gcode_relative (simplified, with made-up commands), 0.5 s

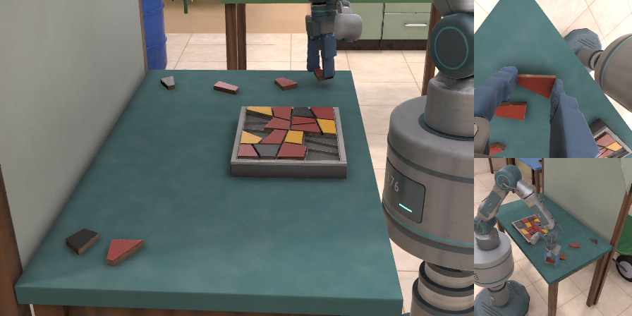R 125 -428 43, -2 18 -98, -10 98 18, 60. Base. Camera 870 1006 604, -29 -85 -45, -94 33 -2

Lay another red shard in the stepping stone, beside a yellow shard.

G91 G1 X80.8 Y80.5 Z30.2 A0.2 B-0.2 C10.8 S55.8
